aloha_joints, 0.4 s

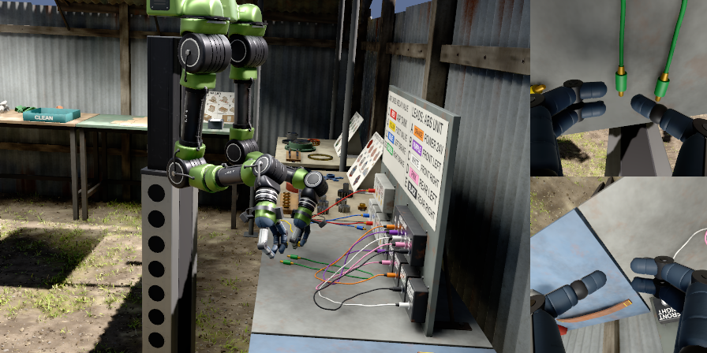R joints 26 -16 123 -35 -82 -103, 370 -419 191, 26 -5 -96, 18 98 0, 25, tips 0 -21 130, 12 20 131, -12 20 131. L joints -21 -7 92 41 -85 101, 344 42 47, -15 3 -99, -16 -99 -1, 24, tips 0 21 129, 12 -20 130, -12 -20 130. Torso joints 821. Base. Camera 680 -1820 766, -23 94 -24, 97 25 5
[-0.359, -0.125, 1.605, 0.708, -1.491, 1.764, 0.19, 0.000, 0.021, 0.129, 0.012, -0.020, 0.130, -0.012, -0.020, 0.130, 0.452, -0.283, 2.153, -0.606, -1.434, -1.799, 0.20, 0.000, -0.021, 0.130, 0.012, 0.020, 0.131, -0.012, 0.020, 0.131, 0.821, 0.000, 0.000, 0.000]

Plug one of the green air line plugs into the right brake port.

[-0.357, -0.121, 1.582, 0.713, -1.473, 1.746, 0.19, 0.000, 0.021, 0.129, 0.012, -0.020, 0.130, -0.012, -0.020, 0.130, 0.452, -0.282, 2.153, -0.605, -1.434, -1.799, 0.19, 0.000, -0.021, 0.130, 0.012, 0.021, 0.130, -0.012, 0.021, 0.131, 0.821, 0.000, 0.000, 0.000]
